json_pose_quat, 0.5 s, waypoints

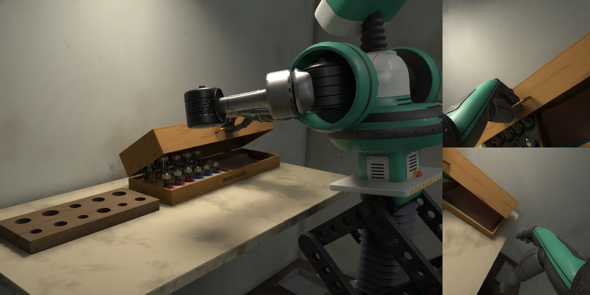R 436 -358 979, 1 0 -100, 99 10 1, 96, tips 15 -12 123, 21 103 125, 4 106 125, -13 107 121, -28 102 104. L 524 -2 963, 61 6 -79, -79 -7 -61, 0, tips 14 -44 123, 21 -52 125, 4 -49 123, -12 -47 121, -28 -55 110. Base. Camera -437 1055 1209, 67 -71 -21, -72 -69 2
{"right": {"position": [0.436, -0.358, 0.979], "rotation": [0.003, 0.670, 0.742, 0.000], "gripper": 0.096, "thumb": [0.015, -0.012, 0.123], "index": [0.021, 0.103, 0.125], "middle": [0.004, 0.106, 0.125], "ring": [-0.013, 0.107, 0.121], "little": [-0.028, 0.102, 0.104]}, "left": {"position": [0.524, -0.002, 0.963], "rotation": [0.239, -0.699, 0.637, -0.219], "gripper": 0.000, "thumb": [0.014, -0.044, 0.123], "index": [0.021, -0.052, 0.125], "middle": [0.004, -0.049, 0.123], "ring": [-0.012, -0.047, 0.121], "little": [-0.028, -0.055, 0.110]}, "base": [0.000, 0.000, 0.000]}

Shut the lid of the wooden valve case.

{"right": {"position": [0.435, -0.358, 0.979], "index": [0.021, 0.106, 0.124], "middle": [0.004, 0.107, 0.125], "ring": [-0.012, 0.107, 0.121], "little": [-0.028, 0.104, 0.102]}, "left": {"position": [0.496, -0.005, 0.923], "rotation": [0.264, -0.692, 0.627, -0.240], "thumb": [0.017, -0.063, 0.115], "index": [0.020, -0.045, 0.121], "middle": [0.004, -0.047, 0.122], "little": [-0.027, -0.051, 0.109]}}
